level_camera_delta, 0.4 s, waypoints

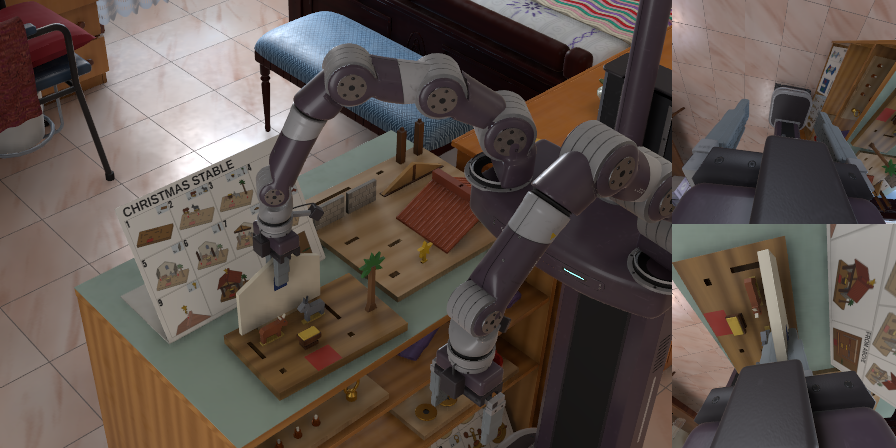R -118 1384 1597, 0 100 0, -61 0 79, 14. L 197 1230 1090, 0 100 0, -66 0 75, 94. Base. Camera 1523, 0 62 79, 100 0 0

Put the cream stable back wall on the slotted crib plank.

R500511500500501501486 L500500500500500500500 B500500500
